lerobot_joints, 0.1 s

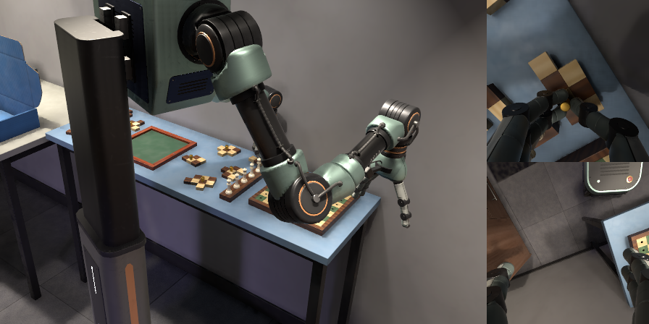R joints 6 31 107 33 -110 -81, 436 -371 235, 0 0 -100, 0 100 0, 126, tips 0 -75 146, 12 74 147, -12 74 147. L joints 33 1 38 1 -71 160, 564 247 38, 0 0 -100, 94 -34 0, 2, tips 0 10 146, 12 -8 147, -12 -8 147. Torso joints 906. Base. Camera -429 -992 919, 51 70 -49, 82 -57 3
{"right_j1.pos": 6.1, "right_j2.pos": 30.8, "right_j3.pos": 106.7, "right_j4.pos": 32.9, "right_j5.pos": -110.3, "right_j6.pos": -81.0, "right_grip.pos": 100, "right_thumb_x.pos": 0.0, "right_thumb_y.pos": -74.9, "right_thumb_z.pos": 145.6, "right_index_x.pos": 11.5, "right_index_y.pos": 73.6, "right_index_z.pos": 146.7, "right_middle_x.pos": -11.5, "right_middle_y.pos": 73.6, "right_middle_z.pos": 146.7, "left_j1.pos": 33.3, "left_j2.pos": 0.9, "left_j3.pos": 38.0, "left_j4.pos": 0.7, "left_j5.pos": -71.0, "left_j6.pos": 159.5, "left_grip.pos": 1, "left_thumb_x.pos": 0.0, "left_thumb_y.pos": 10.5, "left_thumb_z.pos": 146.0, "left_index_x.pos": 11.5, "left_index_y.pos": -7.8, "left_index_z.pos": 146.8, "left_middle_x.pos": -11.5, "left_middle_y.pos": -8.4, "left_middle_z.pos": 147.3, "t1.pos": 905.8, "forward.pos": 0.0, "left.pos": 0.0, "turn_left.pos": 0.0}

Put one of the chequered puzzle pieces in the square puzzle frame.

{"right_j1.pos": 6.1, "right_j2.pos": 30.9, "right_j3.pos": 106.7, "right_j4.pos": 32.9, "right_j5.pos": -110.3, "right_j6.pos": -81.0, "right_grip.pos": 100, "right_thumb_x.pos": 0.0, "right_thumb_y.pos": -74.9, "right_thumb_z.pos": 145.6, "right_index_x.pos": 11.5, "right_index_y.pos": 73.6, "right_index_z.pos": 146.8, "right_middle_x.pos": -11.5, "right_middle_y.pos": 73.6, "right_middle_z.pos": 146.8, "left_j1.pos": 30.3, "left_j2.pos": 1.0, "left_j3.pos": 47.9, "left_j4.pos": 0.7, "left_j5.pos": -77.9, "left_j6.pos": 159.6, "left_grip.pos": 0, "left_thumb_x.pos": 0.0, "left_thumb_y.pos": 6.3, "left_thumb_z.pos": 144.5, "left_index_x.pos": 11.5, "left_index_y.pos": -4.2, "left_index_z.pos": 145.9, "left_middle_x.pos": -11.5, "left_middle_y.pos": -4.6, "left_middle_z.pos": 146.0, "t1.pos": 905.8, "forward.pos": 0.0, "left.pos": 0.0, "turn_left.pos": 0.0}
